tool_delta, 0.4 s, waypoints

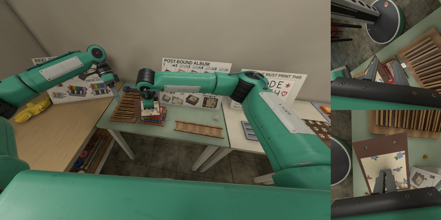R -88 454 401, -8 97 23, -12 -24 96, 5. L -241 397 403, 30 84 -45, -45 54 71, 34. Camera 1391, 0 77 64, 100 0 0

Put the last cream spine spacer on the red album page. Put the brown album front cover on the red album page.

R481516526520493526495 L562562489465500497500
